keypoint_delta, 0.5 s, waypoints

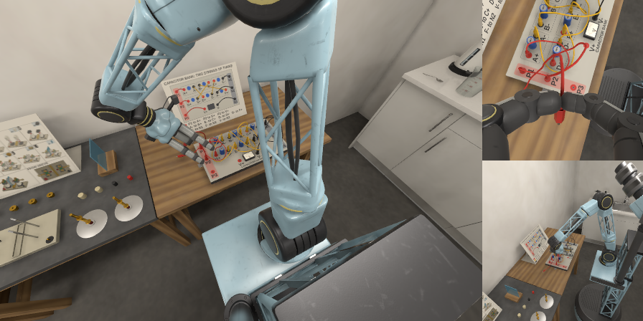R -200 524 464, 43 84 33, 67 -5 -74, 0, tips 0 -13 158, 30 126 156, 0 7 161, -30 124 158. Base. Camera 789, 0 83 56, 100 0 0

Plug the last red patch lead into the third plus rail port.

R565631460529443557538442553t500508495i500500500m500486491r500504496 B500500500
